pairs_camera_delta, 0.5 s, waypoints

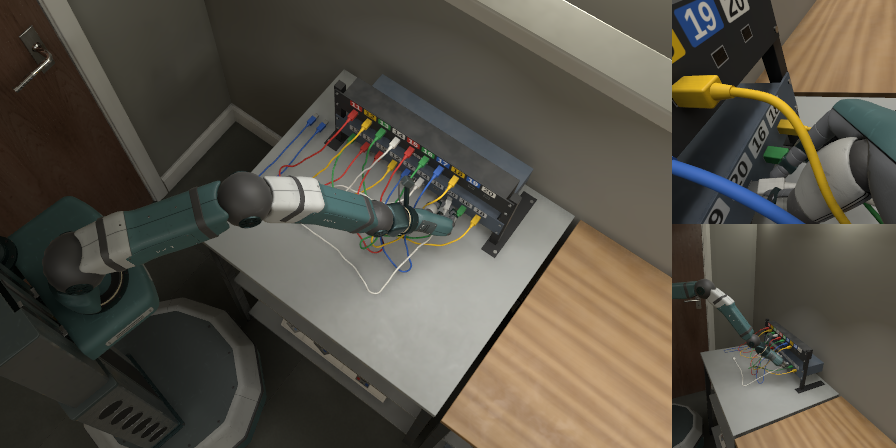R 259 -40 1723, 37 -41 83, 81 59 -7, 1, tips 13 35 124, 16 58 126, 7 45 62. Base. Camera 2480, -1 -38 -92

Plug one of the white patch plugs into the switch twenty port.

position x=-3 y=-11 z=+3 rotation rx=+0.0 ry=-0.3 rz=-0.8 grip=-1 thumb thumb_x=+4 thumb_y=+19 thumb_z=-7 index index_x=+3 index_y=-20 index_z=-7 middle middle_x=+0 middle_y=+0 middle_z=+0
